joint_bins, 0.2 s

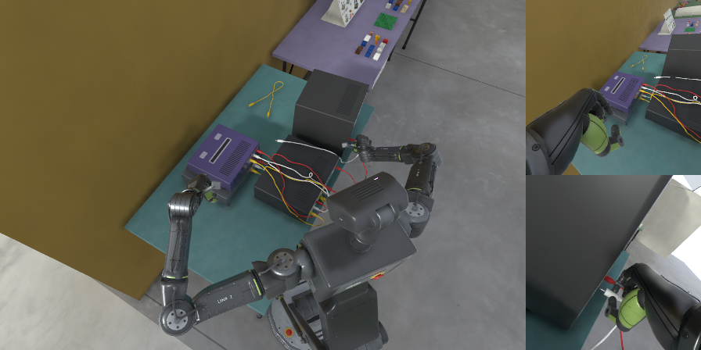R joints 78 52 -124 77 14 -44 131, 585 -442 33, 30 -4 -95, 72 -64 26, 1, tips 18 35 106, 19 56 108, 7 45 63, -10 43 56, -22 42 51. L joints 76 95 -48 119 107 -71 36, 381 335 419, -1 -42 -91, -100 1 0, 11, tips 18 -29 106, 17 -65 108, 6 -43 74, -10 -40 66, -21 -39 60. Torso joints 451. Base. Camera -155 361 1391, 48 -18 -86, -36 -93 0

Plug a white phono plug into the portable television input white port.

126 126 132 125 129 127 133 0 128 128 128 128 128 128 128 128 128 128 128 128 128 128 128 128 128 128 128 128 128 128 28 128 128 128 128 128 128 128 128 128 128 128 128 128 128 128 128 128 128 128
